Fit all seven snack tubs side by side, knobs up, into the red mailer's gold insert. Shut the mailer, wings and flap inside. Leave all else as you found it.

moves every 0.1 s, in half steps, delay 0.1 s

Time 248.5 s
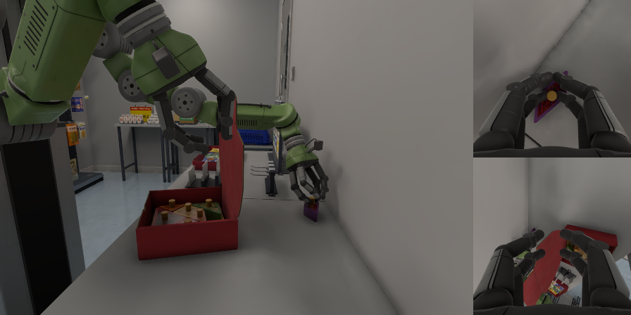C513 R489514346544585530415550483024t518480646i518520647m482520647r482480646e407507356 L554567418529582451414500450000t518508646i518494646m482486647r482514647e460503459

Lm500494500r500506500
Lm500496500r500503500
Lm500499500
hold
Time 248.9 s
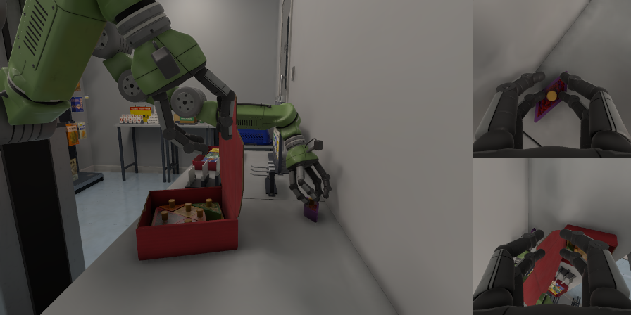C513 R489514346544585530415550483024t518480646i518520647m482520647r482480646e407507356 L554567418529582451414500450024t518520647i518480647m482480647r482520647e460503459

L496488501
L496470501
L491458504493498495500
L480452512484498489500
L480462514477498488500
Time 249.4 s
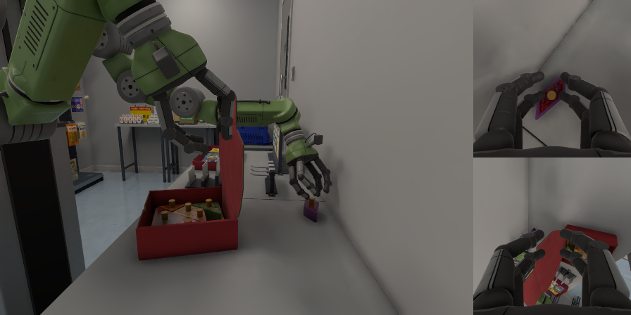C513 R490514346544585530415550483024t518480646i518520647m482520647r482480646e407507356 L554562418530581450414500449025t518520647i518480647m482480647r482520647e458504460

L497474505477498488500
L510494498481498487500
L509514496484498491500
L504520499489498494500
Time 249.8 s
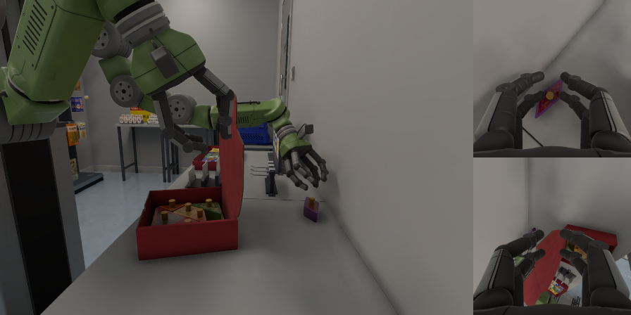C513 R489514346544585530415550483024t518480646i518520647m482520647r482480646e407507356 L553556419538570439415501448025t518520647i518480647m482480647r482520647e452509464

hold
L496500501
hold
hold
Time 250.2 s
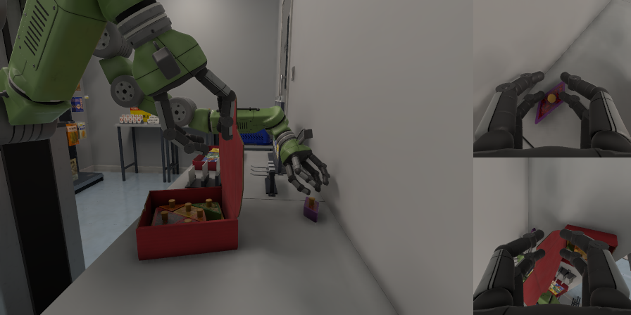C513 R490514346544585530415550483024t518480646i518520647m482520647r482480646e407507356 L554559419540566436415500447025t518520647i518480647m482480647r482520647e451511464

hold
hold
L500500500
hold
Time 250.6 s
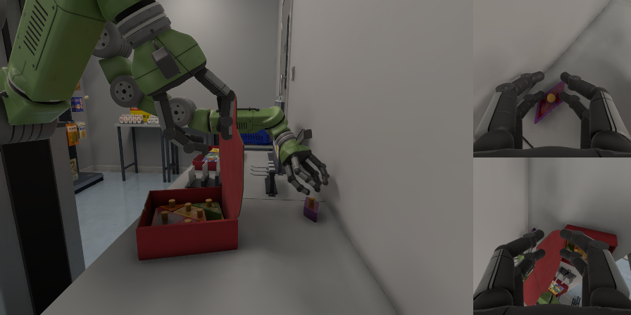C513 R489514346544585530415550483024t518480646i518520647m482520647r482480646e407507356 L553559419540566436415500447025t518520647i518480647m482480647r482520647e451511464

hold
hold
L496514501
L496528501
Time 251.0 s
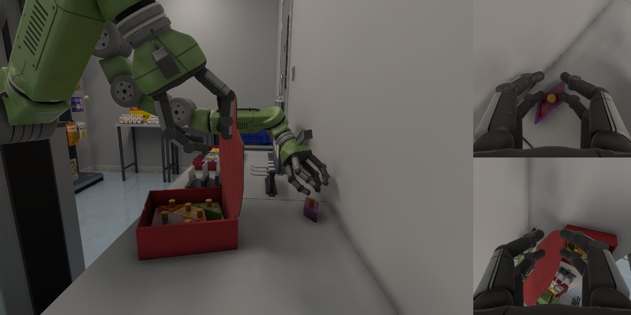C513 R489514346544585530415550483024t518480646i518520647m482520647r482480646e407507356 L554560419540566436415500447025t518520647i518480647m482480647r482520647e452511464

L496532501
L500526502
L498516502
L498504500
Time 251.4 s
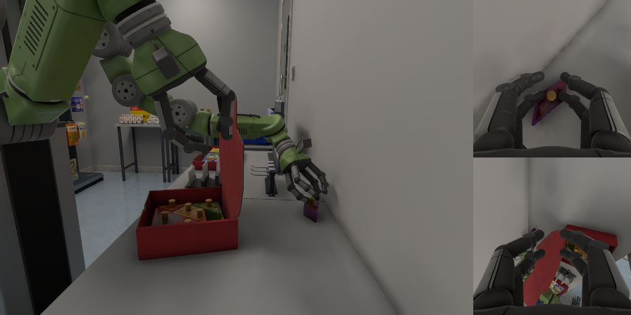C513 R489514346544585530415550483024t518480646i518520647m482520647r482480646e407507356 L554566419540566436415500447025t518520647i518480647m482480647r482520647e452512464

hold
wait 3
Lt500494500i500506500m500505500r500495500
hold
Lt500494500i500506500m500505500r500495500
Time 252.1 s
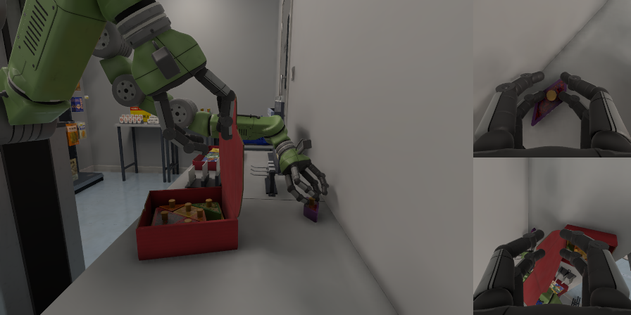C513 R489514346544585530415550483024t518480646i518520647m482520647r482480646e407507356 L554566419540566436415500447023t518519647i518480647m482481647r482519647e452512464

Lt500494500i500506500m500505500r500495500
Lt500494500i500506500m500505500r500495500
Lt500494500i500506500m500501500r500499500
Lt500494499i500507499m500500499r500500499
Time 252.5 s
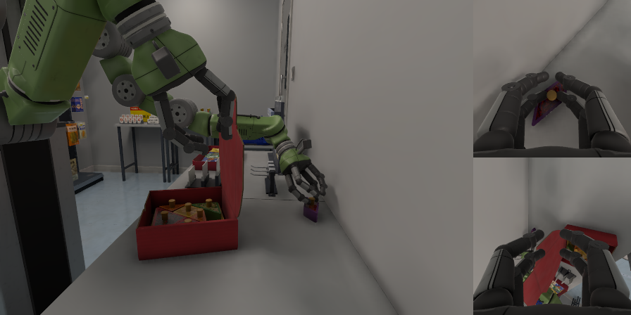C513 R489514346544585530415550483024t518480646i518520647m482520647r482480646e407507356 L554566419540566436415500447007t518511647i518488647m482485647r482515647e452512464

Lt500497499i500504499m500503499r500497499
L494490499t500497498i500505497m500509497r500491497
L485474499t500495497i500507496m500512496r500488496
L464466493
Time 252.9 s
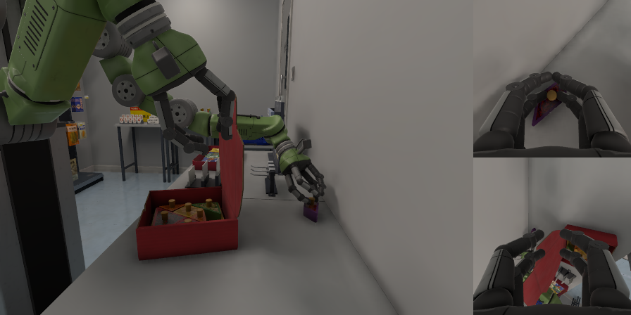C513 R490514346544585530415550483024t518480646i518520647m482520647r482480646e407507356 L553566419540566436415500447000t518507646i518493647m482485647r482515647e452512464

L436468484t500498499i500503499m500507498r500493498
L414478480500510500500
L410488479498524500500
L414502478498534500500
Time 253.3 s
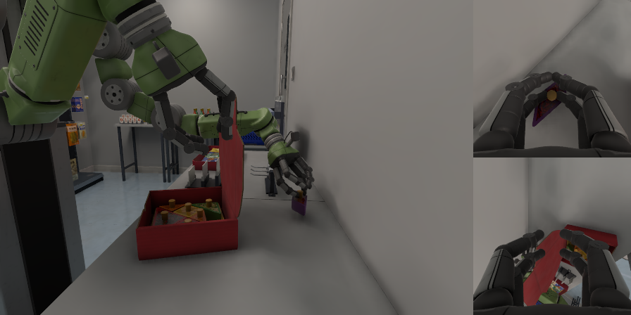C513 R489514346544585530415550483024t518480646i518520647m482520647r482480646e407507356 L542560416539566436414501449000t518506646i518493646m482486647r482514647e440517464

L423514481498536500500
L442524487500530500500
L464532493500520500500
L481528496498512500500
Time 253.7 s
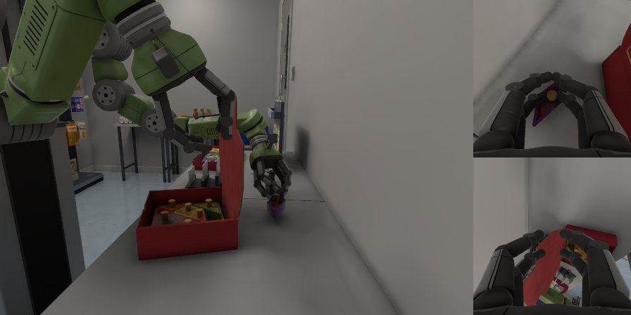C513 R489514346544585530415550483024t518480646i518520647m482520647r482480646e407507356 L526563412524566429405501469000t518506646i518493646m482486647r482514647e434520464

hold
hold
hold
hold
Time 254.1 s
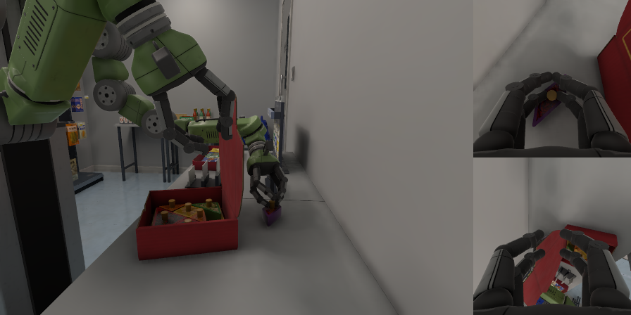C513 R489514346544585530415550483024t518480646i518520647m482520647r482480646e407507356 L524566412520565427404500474000t518506646i518493646m482486647r482514647e434521465

Lt500499500i500502499m500505498r500494498
Lt500505501i500496500m500501499r500499499
Lt500511500i500489500m500496499r500504499
Lt500513500i500487500m500494499r500506499
Li500490501m500494500r500506500
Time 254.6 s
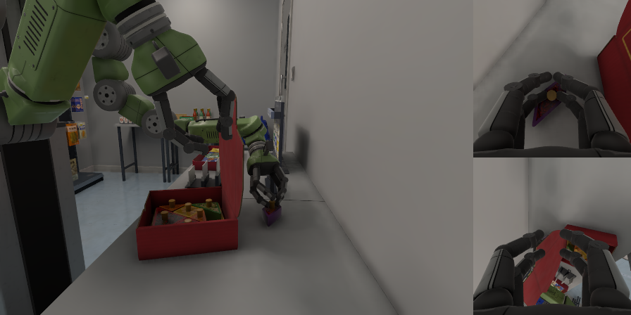C513 R489514346544585530415550483024t518480646i518520647m482520647r482480646e407507356 L524566412520565427404500474001t518509646i518492646m482485647r482515647e434521465

Lr500504500
Lm500498500r500501500
hold
L498490500m500501500
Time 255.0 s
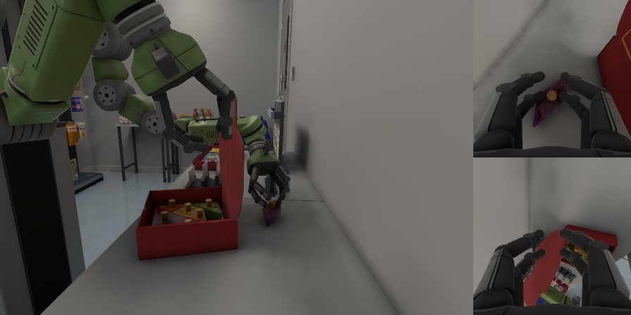C513 R489514346544585530415550483024t518480646i518520647m482520647r482480646e407507356 L524566412520565427404500474024t518520646i518480647m482479647r482520646e434521465

L498472500
L502458500498494498500
L509454496491484496500
L508464498487478496500
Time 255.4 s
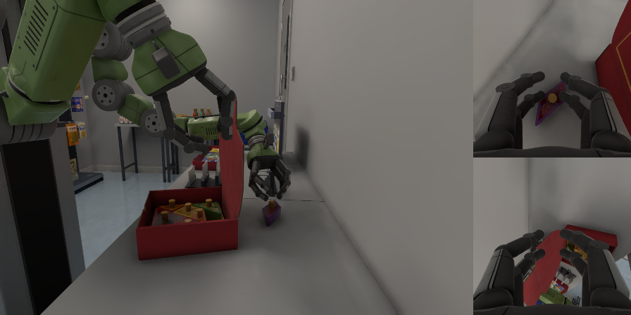C513 R489514346544585530415550483024t518480646i518520647m482520647r482480646e407507356 L524560412523564427404501471024t518520646i518480647m482480647r482520646e434520465

L495478505487478496500e460522504
L487496509489480496500
L489514508491484498500
L495518505496490499500
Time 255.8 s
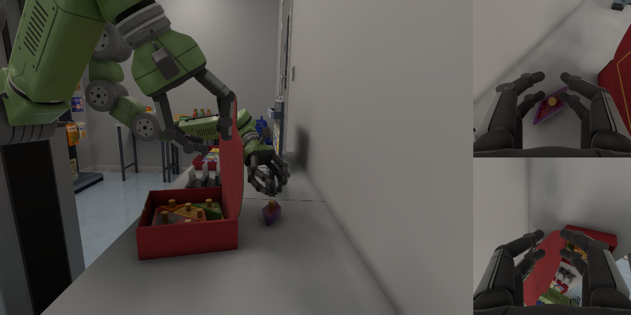C513 R489514346544585530415550483024t518480646i518520647m482520647r482480646e407507356 L524557412536557426410500456024t518520646i518480647m482480647r482520646e426524465

L496512503498494498500
hold
L498500500500500500500
hold
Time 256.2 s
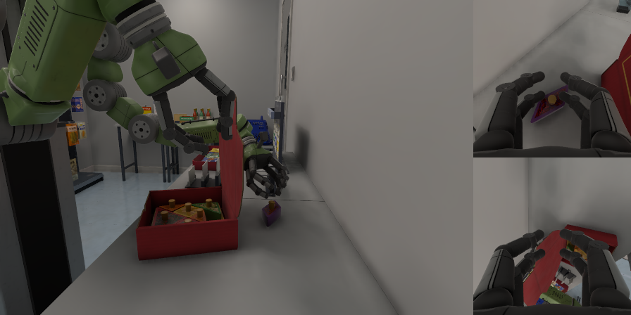C513 R489514346544585530415550483024t518480646i518520647m482520647r482480646e407507356 L524559413539556427412500453024t518520646i518480647m482480647r482520646e423525466

hold
L498512498
L496526499
L496532499
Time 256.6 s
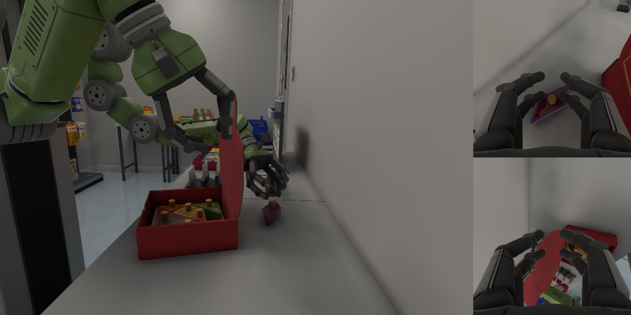C513 R489514346544585530415550483024t518480646i518520647m482520647r482480646e407507356 L524561412538556427412499453024t518520646i518480647m482480647r482520646e423525466

L498528500
L498516500
hold
hold
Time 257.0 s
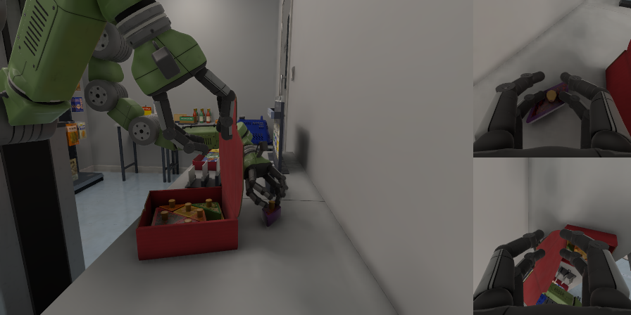C513 R489514346544585530415550483024t518480646i518520647m482520647r482480646e407507356 L524566412538556427412499453024t518520646i518480647m482480647r482520646e423527466

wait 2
Lt500498500i500503500m500503500r500498500
Lt500496500i500505500m500505500r500496500
Lt500496500i500505500m500505500r500496500
Lt500496500i500506500m500505500r500496500
Lt500496500i500506500m500505500r500496500
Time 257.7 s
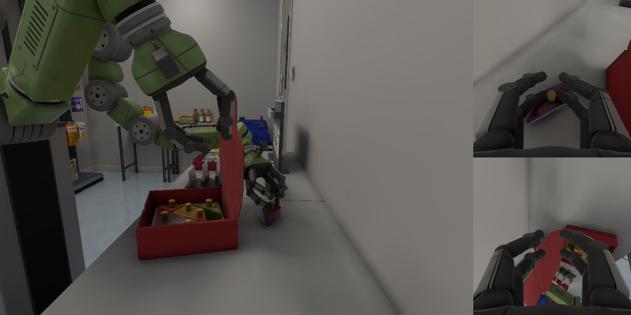C513 R489514346544585530415550483024t518480646i518520647m482520647r482480646e407507356 L524566412538556427412499453017t518517646i518484647m482484647r482517646e423527466

Lt500496500i500506500m500501500r500498500
Lt500496501i500506500r500501500
Lt500496500i500506499
Lt500495500i500506499
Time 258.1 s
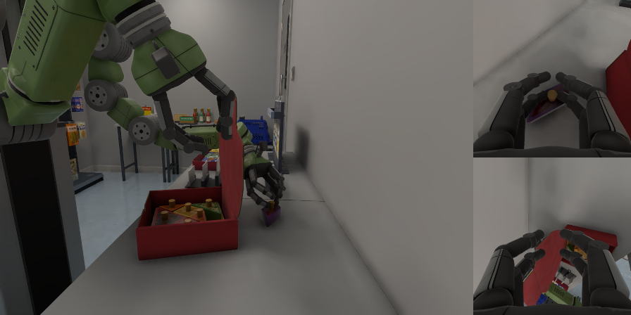C513 R489514346544585530415550483024t518480646i518520647m482520647r482480646e407507356 L524566412538556427412499453006t518512646i518490647m482485647r482516647e423527466

Lt500494500i500504500
Lr500499500
Lt500499499i500502499m500504499r500497499
L500496500t500498498i500506497m500507498r500494498
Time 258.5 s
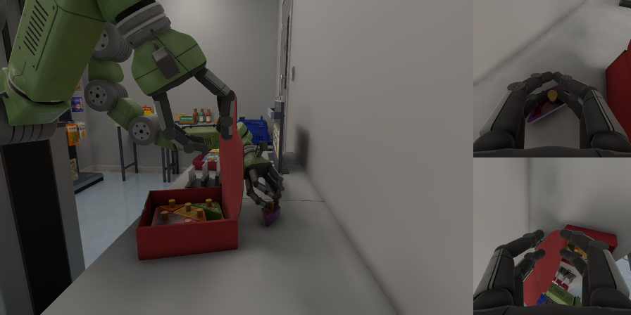C513 R489514346544585530415550483024t518480646i518520647m482520647r482480646e407507356 L524566412538556427412499453000t518508647i518494647m482485647r482518647e423527466

L504484497500504500500
L509472492500510500500t500495498i500506498m500507498r500493498
L525468481500520500500i500506498
L538476468500528500500
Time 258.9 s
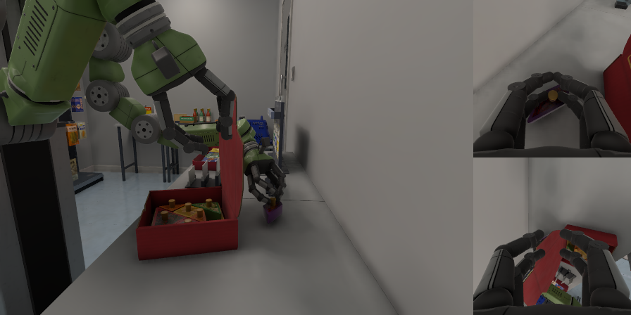C513 R489514346544585530415550483024t518480646i518520647m482520647r482480646e407507356 L525563411535556425409499458000t518508646i518495647m482487647r482516647e425525465

L550486465500532500500
L553498469500534500500
L550504476500532500500
L545508481500528498500
